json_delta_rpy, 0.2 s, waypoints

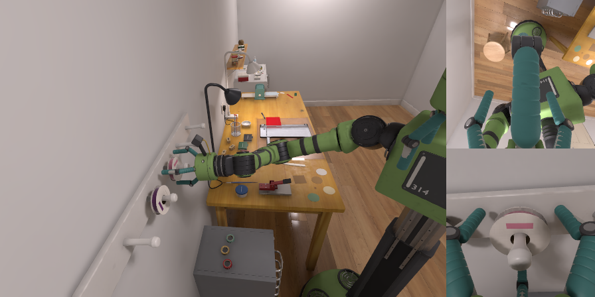R 598 -545 1297, 70 -70 -12, -58 -66 48, 102. L 348 -31 1489, 0 0 -100, 0 -100 0, 102. Camera 760 -10 1731, -46 -68 -57, -79 61 -8

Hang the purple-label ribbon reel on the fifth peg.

{"right": {"position": {"x": -5.0, "y": 4.6, "z": 1.0}}}
